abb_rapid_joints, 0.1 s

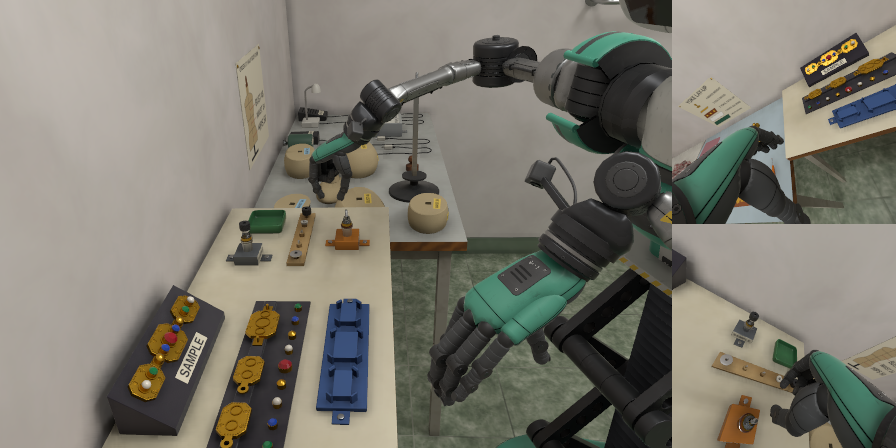R joints 107 88 -103 116 -126 71 -112, 488 -428 928, 0 0 -100, 84 -55 0, 14, tips 15 26 124, 15 68 125, 6 44 74, -10 40 66, -21 39 60. L joints 57 55 -38 133 51 -98 55, 457 180 992, 0 0 -100, -100 0 0, 96, tips 15 12 123, 21 -106 124, 4 -106 125, -12 -107 122, -28 -104 102. Torso joints 227. Base. Camera 696 551 1388, -19 -86 -47, -97 24 -5
T_ROB_R: MoveAbsJ [107.3,88.1,-102.7,116.4,-125.6,70.7,-111.5], vmax, fine, tool0;
T_ROB_R: g_MoveTo 14.5;
T_ROB_R: Set_thumb [15.0,26.3,123.9];
T_ROB_R: Set_index [15.3,67.8,125.3];
T_ROB_R: Set_middle [6.4,43.7,74.0];
T_ROB_R: Set_ring [-10.1,39.7,66.4];
T_ROB_R: Set_little [-21.4,38.8,59.8];
T_ROB_L: MoveAbsJ [57.4,55.3,-37.8,132.6,50.5,-97.8,55.2], vmax, fine, tool0;
T_ROB_L: g_MoveTo 96.0;
T_ROB_L: Set_thumb [15.1,12.0,123.1];
T_ROB_L: Set_index [21.1,-105.7,124.2];
T_ROB_L: Set_middle [4.0,-106.2,125.3];
T_ROB_L: Set_ring [-12.5,-106.9,121.5];
T_ROB_L: Set_little [-28.1,-104.4,102.2];
Set_torso [226.9];
Set_base [0.0,0.0,0.0];

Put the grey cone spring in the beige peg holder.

T_ROB_R: MoveAbsJ [106.7,89.4,-102.3,122.1,-126.7,73.4,-107.9], vmax, fine, tool0;
T_ROB_R: g_MoveTo 14.7;
T_ROB_R: Set_thumb [14.8,25.6,123.9];
T_ROB_R: Set_index [14.8,67.1,125.3];
T_ROB_R: Set_middle [6.3,43.6,73.4];
T_ROB_R: Set_little [-21.0,39.5,59.4];
Set_base [0.0,-0.1,0.0];
